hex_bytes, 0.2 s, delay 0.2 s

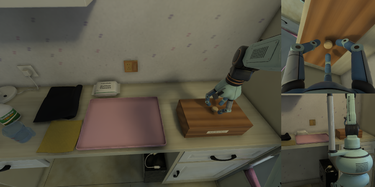R 360 477 384, -1 100 -1, -4 1 100, 48, tips 0 -32 147, 28 16 147, -28 16 147. Base. Head -3 46. Camera 617, 0 72 70, 100 0 0

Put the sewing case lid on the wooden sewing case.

8056E263C8008008007A98008008008008008007FE7F4806800800800800800
